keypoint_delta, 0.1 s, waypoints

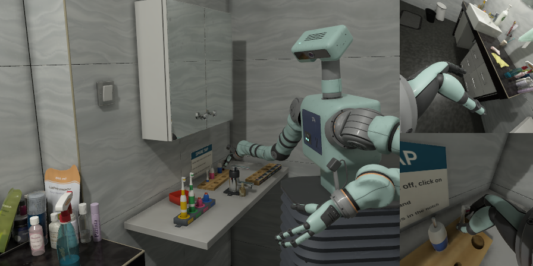R 124 600 2032, -61 79 3, 5 0 100, 10, tips 12 23 105, 13 55 105, 6 36 62. L 191 366 775, -66 37 66, 49 -45 74, 81, tips 13 10 103, 18 -89 104, 3 -89 105. Base. Camera 1401, 0 19 98, 100 3 0

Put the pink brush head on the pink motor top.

R500500501500500505499500491t500506500i500496500 L500499500501503500501501499 B500501501
